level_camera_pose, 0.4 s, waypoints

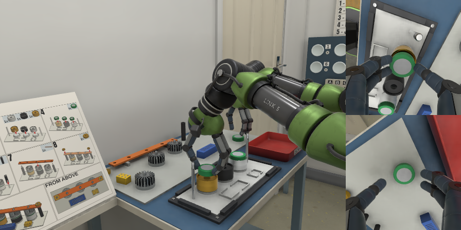R 243 329 1066, 0 100 0, 42 0 -91, 61, tips 0 -40 146, 12 38 147, -12 38 147. L 75 301 670, 1 100 0, -87 1 49, 36, tips 0 26 145, 12 -27 147, -12 -27 146. Base. Camera 375, -1 24 97, 100 4 0
R561582517500600500542500409061t500500500i500500500m500500500 L519575417501600500413501549036t500500500i500500500m500500500 B500500500

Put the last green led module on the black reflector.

R561585516500600500542500409054t500504500i500497500m500497500 L519576418501600500413501549021t500488497i500511498m500510498
